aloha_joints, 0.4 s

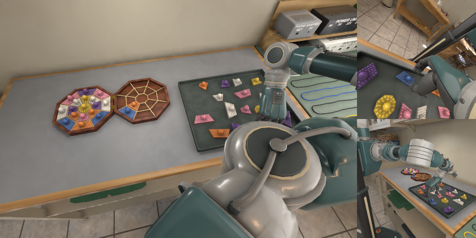R joints 79 127 -100 113 109 -101 -148, 83 -477 860, 2 0 -100, -68 74 -1, 36, tips 15 21 124, 24 72 125, 6 73 125, -10 40 66, -22 39 59. Torso joints 634. Base. Head -46 57. Camera 97 -56 1342, 38 -39 -84, -72 -69 0
[1.383, 2.217, -1.744, 1.980, 1.896, -1.761, -2.588, 0.38, 0.015, 0.021, 0.124, 0.024, 0.072, 0.125, 0.006, 0.073, 0.125, -0.010, 0.040, 0.066, -0.022, 0.039, 0.059, 0.634, 0.000, 0.000, 0.000, -0.804, 0.999]

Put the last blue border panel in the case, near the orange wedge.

[1.373, 2.223, -1.747, 1.978, 1.878, -1.765, -2.612, 0.38, 0.015, 0.021, 0.124, 0.024, 0.072, 0.125, 0.006, 0.073, 0.125, -0.010, 0.040, 0.066, -0.021, 0.039, 0.059, 0.634, 0.000, 0.000, 0.000, -0.803, 0.998]
